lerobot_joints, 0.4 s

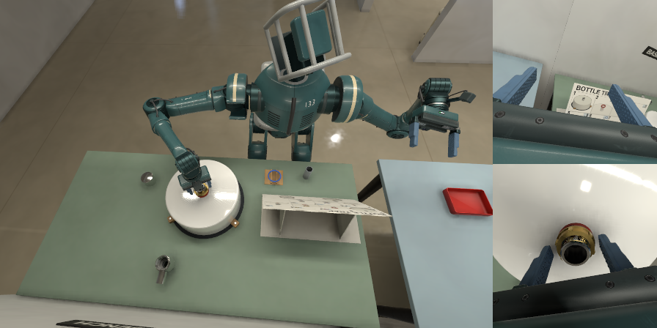R joints 88 78 -83 118 -89 94 -168, 379 -353 889, 1 0 -100, -46 89 0, 70. L joints 0 57 72 137 -89 88 22, 324 402 1159, 95 -19 -24, -16 -97 16, 110. Torso joints 300. Base. Camera 723 -113 1736, -48 -6 -87, -6 100 -3
{"right_j1.pos": 87.5, "right_j2.pos": 78.0, "right_j3.pos": -82.9, "right_j4.pos": 117.6, "right_j5.pos": -88.7, "right_j6.pos": 93.9, "right_j7.pos": -167.6, "right_grip.pos": 64, "left_j1.pos": 0.2, "left_j2.pos": 56.9, "left_j3.pos": 71.6, "left_j4.pos": 136.7, "left_j5.pos": -89.3, "left_j6.pos": 88.4, "left_j7.pos": 21.5, "left_grip.pos": 100, "t1.pos": 299.8, "forward.pos": 0.0, "left.pos": 0.0, "turn_left.pos": 0.0}

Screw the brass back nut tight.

{"right_j1.pos": 87.5, "right_j2.pos": 78.0, "right_j3.pos": -82.9, "right_j4.pos": 117.5, "right_j5.pos": -88.6, "right_j6.pos": 93.8, "right_j7.pos": -167.4, "right_grip.pos": 40, "left_j1.pos": 0.2, "left_j2.pos": 56.9, "left_j3.pos": 71.5, "left_j4.pos": 136.7, "left_j5.pos": -89.3, "left_j6.pos": 88.4, "left_j7.pos": 21.6, "left_grip.pos": 100, "t1.pos": 299.8, "forward.pos": -0.2, "left.pos": 0.0, "turn_left.pos": 0.0}
